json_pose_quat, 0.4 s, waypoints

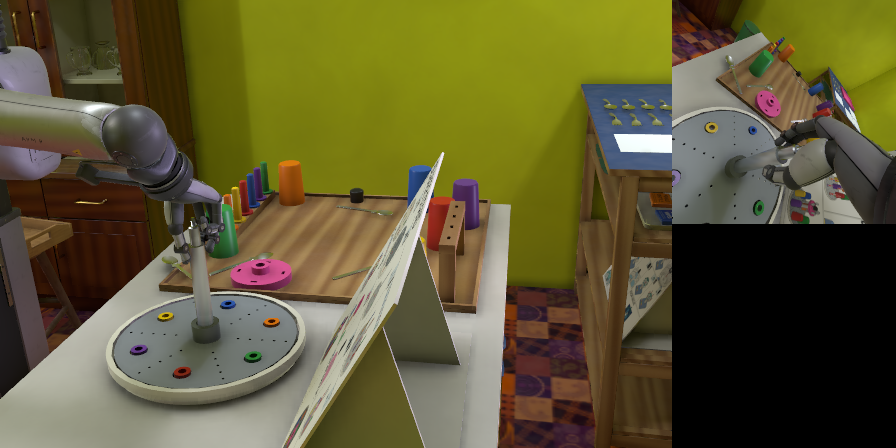R 538 -302 956, 0 -1 -100, 23 97 -1, 28, tips 13 19 104, 19 60 106, 5 59 105, -8 34 55. Base. Camera 944 -1129 1336, -23 90 -37, 97 23 -4
{"arm": {"position": [0.538, -0.302, 0.956], "rotation": [0.001, -0.116, -0.993, 0.007], "gripper": 0.028, "thumb": [0.013, 0.019, 0.104], "index": [0.019, 0.060, 0.106], "middle": [0.005, 0.059, 0.105], "ring": [-0.008, 0.034, 0.055]}, "base": [0.000, 0.000, 0.000]}

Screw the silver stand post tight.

{"arm": {"position": [0.539, -0.300, 0.956], "rotation": [0.000, 0.155, -0.988, 0.001], "index": [0.020, 0.061, 0.105]}}
